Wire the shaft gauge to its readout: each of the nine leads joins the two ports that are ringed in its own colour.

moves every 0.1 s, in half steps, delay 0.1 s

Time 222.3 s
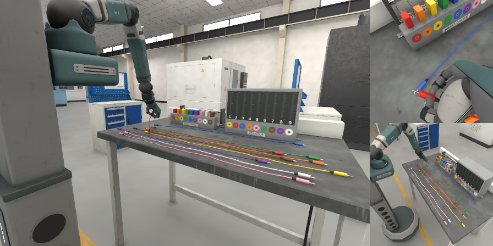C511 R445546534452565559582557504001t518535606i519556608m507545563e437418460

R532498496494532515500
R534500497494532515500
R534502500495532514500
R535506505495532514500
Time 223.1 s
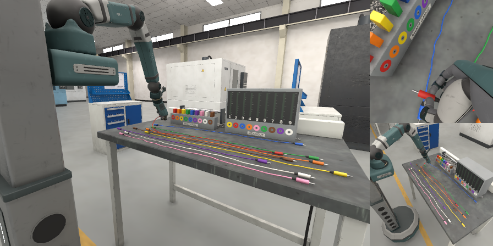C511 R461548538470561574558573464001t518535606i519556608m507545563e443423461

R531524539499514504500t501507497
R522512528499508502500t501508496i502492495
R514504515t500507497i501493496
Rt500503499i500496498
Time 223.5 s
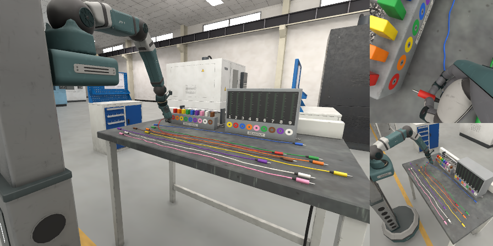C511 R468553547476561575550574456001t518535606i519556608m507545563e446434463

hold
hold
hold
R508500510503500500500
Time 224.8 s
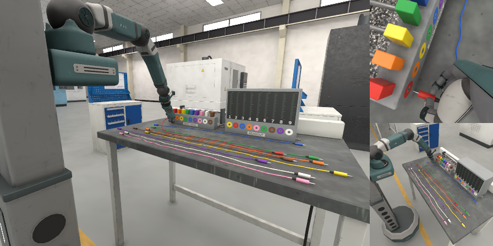C511 R473554552477559577551575458001t518534606i519556608m507545563e447439464

R504498505
R504500505
R503500502
R503500502
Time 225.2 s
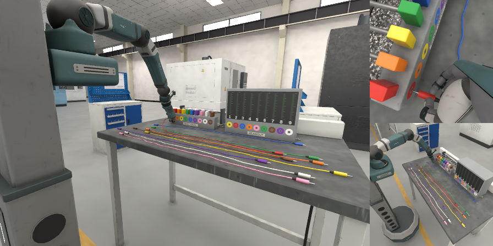C511 R473554554477559578551575458001t518534606i519556608m507545563e447440464

R504500505
R504500505
hold
hold
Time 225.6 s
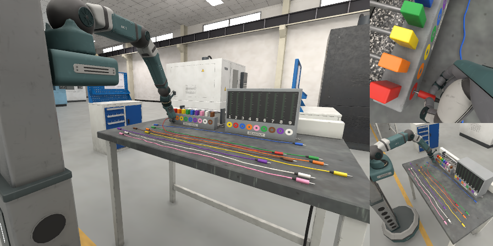C511 R474554554477559578551575458001t518534606i519556608m507545563e448441464

Rt501505498i501495497
R502500501500500500500t501508496i502491495m500500501
Rt501511494i502489493
Rt502512493i503488492
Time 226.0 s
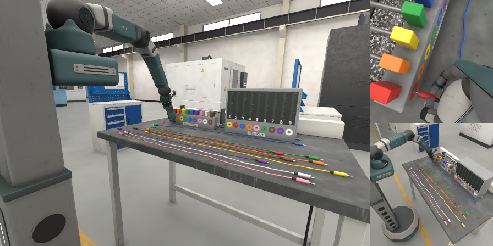C511 R474554554478559578551575458001t518535606i519556608m507545563e448441464

Rt502515492i501485491m500500499
Rt503517490i500483488
R500500503t503514492i503487491m500501498
R502500504t502511494i502489493
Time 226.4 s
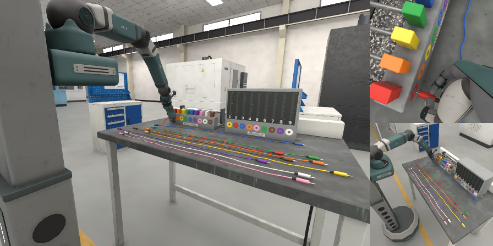C511 R474554555478559578551575458000t517535606i519556608m507545563e448441464

R504498505t502512494i502488492
R505498506
R506500509t503515492i503486490m500500501
R504498508t503517490i503483488
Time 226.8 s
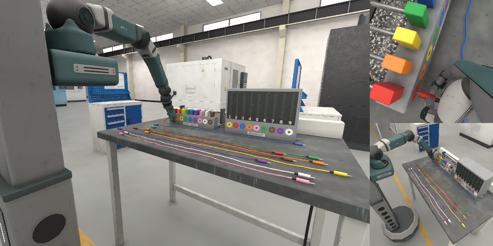C511 R475554555477559577551575458001t517535606i519556608m507546562e448442464

Rt504519488i504481486
Rt504522486i504480484
Rt505524484i506478482
hold
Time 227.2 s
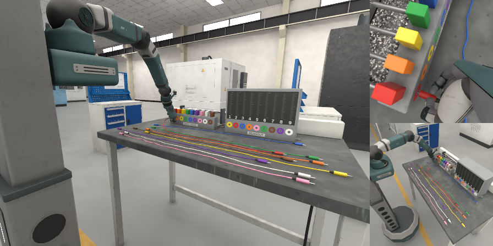C511 R475553556477559577551575458001t517535606i519556608m507546563e448443464

R504500505
R504500508
R508498510
R509498511
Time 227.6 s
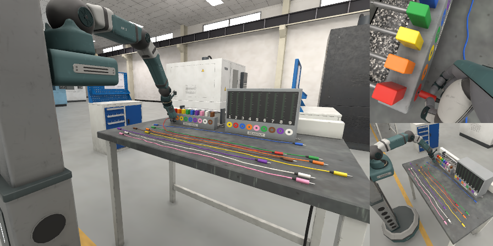C511 R475554556477559577551575458000t517536606i519556608m507546563e448443464

R510498514
R511498515
R510496517
R512494518
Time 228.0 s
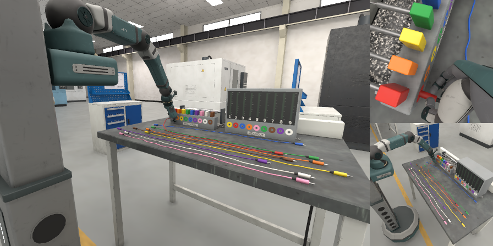C511 R476553557477559577551575457000t516536605i518556608m507546563e448445464

R511494520
R508496520
R507498522
R508500520
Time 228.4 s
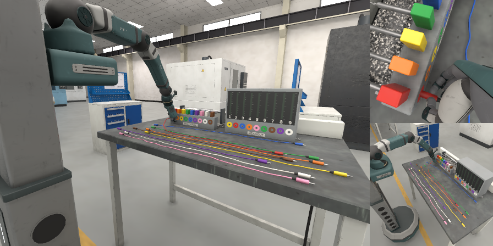C511 R476553557478559577551575457000t515536605i518557608m507546563e448445464

R512502518
R513500516
R512498514t504518490i504482487
R509500508t502506497i502493496
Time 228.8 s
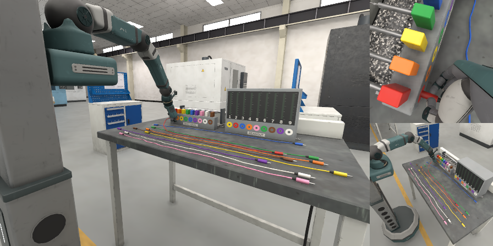C511 R476553557478559577551575457000t515536605i518556608m507546563e448446464

R504500505t500499500i500501500
R502500501t501496501i500503500
R498502499t501494501i499505500
Rt501491501i498510499m500499505
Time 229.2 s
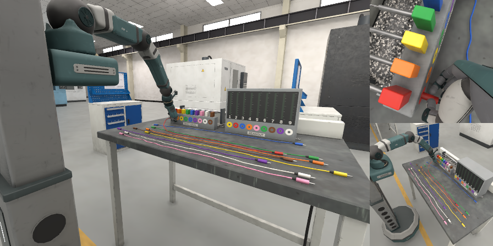C511 R477553557478559578551575458003t515534606i519558608m507546563e448444464

Rt502491502i499507500m500498507
R497498500t502498500m500498507
Rm500500506
Rm500500505
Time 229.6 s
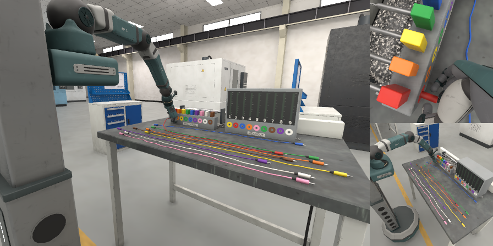C511 R476553557478559578551575458014t517526607i518566608m507543570e448444464

R501500498
R502498497
R503490482500502500500t500501500
R501480467
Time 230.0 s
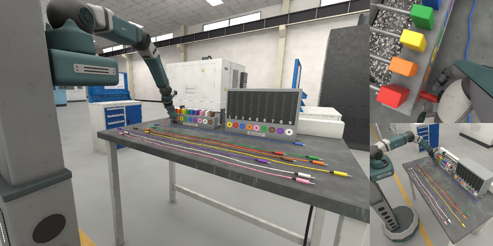C511 R476553557478559578551575458012t517528606i518566608m507544574e448444464

R494472457
R485468448
R474468443500492497500
R466470440500484493500
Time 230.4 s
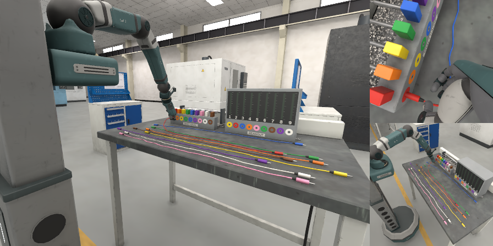C511 R474547546478559578551575458011t517528606i518566608m507544574e448431462

R469482449502478490500
R476494464502472487500
R482502473501468484500
R483504476501468484500
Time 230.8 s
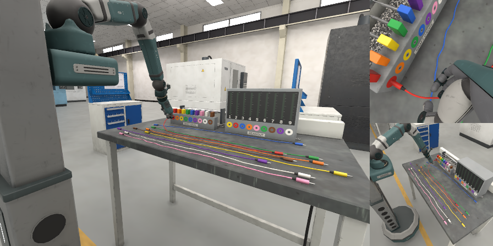C511 R468543536470560574565570470011t517528606i518566608m507544574e447420458

R484504477501470484500
R484504477503470482500
R484504477501470481500
R484504477501470481500
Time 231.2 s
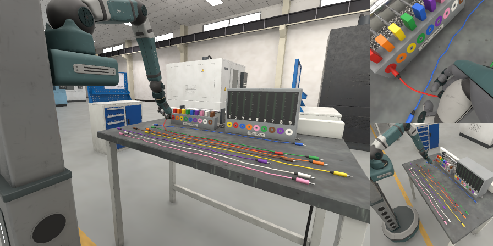C511 R464545530461564567579561488011t517528606i518566608m507544574e446418458

R484504477501470481500
R483504479501470481500
R483504479501472481500
R484502477501472481500
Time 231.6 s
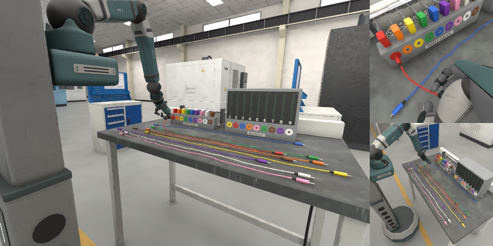C511 R461546525457569557587548508011t517528606i518566608m507544574e446416457

R484502477499472480500
R483504479499472480500
R483504479500472478500
R483504479500472478500
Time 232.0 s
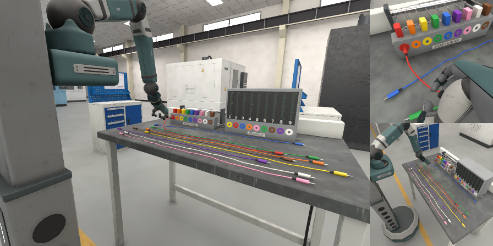C511 R458547520456576548590534527011t517528606i518566608m507544574e446415457

R483504479500472478500
R482504477500472478500
R482504477500472478500
R483508476500474478500
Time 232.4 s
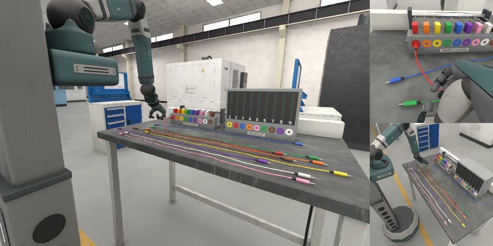C511 R454548514460583539586519547011t517528606i518566608m507544574e445415457

R481514475499474480500
R479518474499476480500
R479522474500478483500
R481524475501480484500
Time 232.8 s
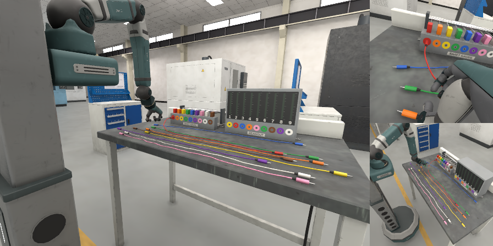C511 R451551508467589532578506563011t517528606i518566608m507544574e444417458

R483520479501486488500
R489514488500490493500
R495508494
hold
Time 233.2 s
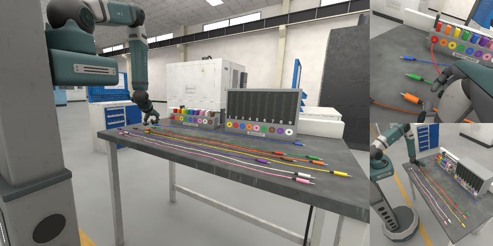C511 R448555504471591529571500570011t517528606i518566608m507544574e443421460

R498500499500500500500
hold
R499502502
R492512511500498500500
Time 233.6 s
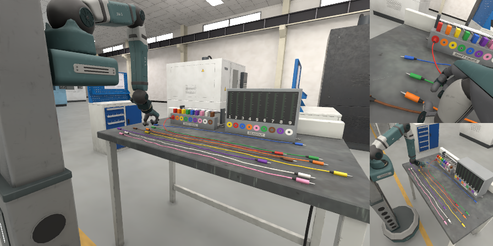C511 R448555504471591529571500570011t517528606i518566608m507544574e443421460

R487524522502498501500
R484532526502498501500
R486532524502498501500
R494526515
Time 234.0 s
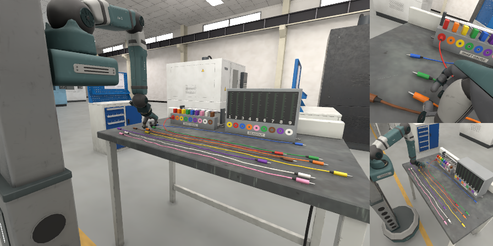C511 R445561508470591529570500572011t517528606i518566608m507544574e442426462

R503520509
R509514508
R510512507500502500500t500504500i500494499
R505508503
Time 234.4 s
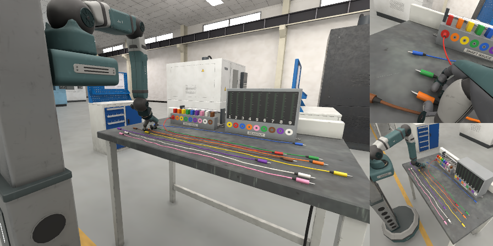C511 R445565511470591530570500572011t517528606i518566608m507544574e441431464

hold
Ri501495500
Rt500502501
Rt500503501i501496501
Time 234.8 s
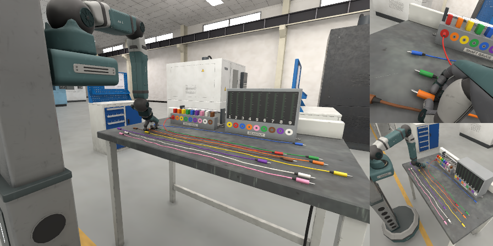C511 R446565511470590530570500571005t518532606i518559607m507544574e442432464

Rt499504501i500496501
Rt499499500i499500500
Rt499504498i500496498m500500499
R500506500t500508496i501493496m500500497
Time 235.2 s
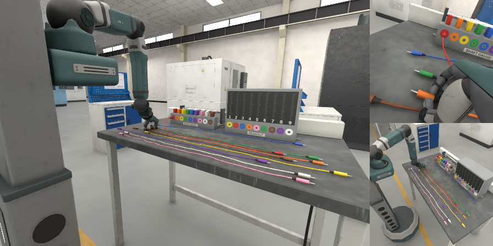C511 R446565511470590530570500571002t518533606i519556608m507544574e442432464

Rt501511495i502490495
Rm500500497
R500502500m500500497
R500492500m500500497
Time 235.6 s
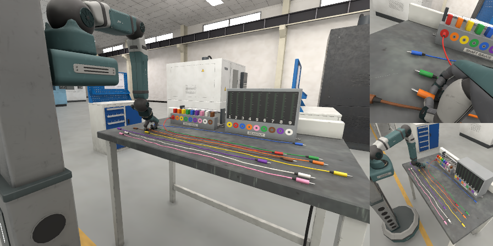C511 R446565511470590530570500571000t519534606i519555607m507544571e442432464

R500480500t500510495m500500497
R500474500t500509496i501492496m500500497
R500478497t500505498i501495498m500500497
R500488500t500504498m500500497
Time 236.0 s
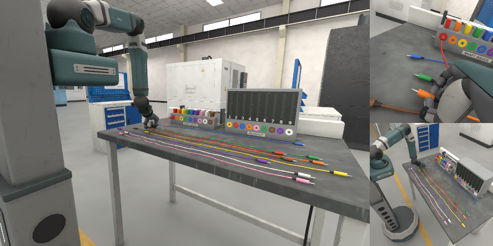C511 R446561511470590530570500571000t518535606i519555608m507544567e442428463

Rm500500497
Rm500501498
Rm500501498
hold
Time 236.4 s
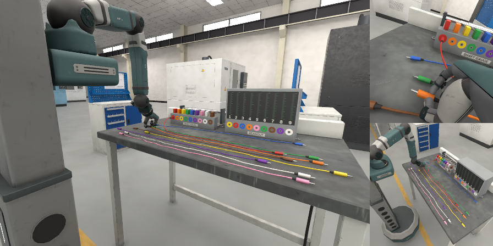C511 R446561511470590530570500571001t518534606i519556608m507544563e441427463

hold
hold
hold
hold
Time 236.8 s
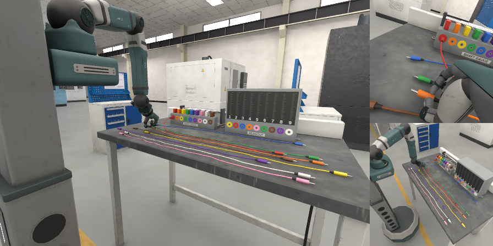C511 R446561511470590530570500571001t518534606i519556608m507545563e441427463

R500478500499502502500
R502456501499504504500
R507454505498512510500
R513462506497520518500
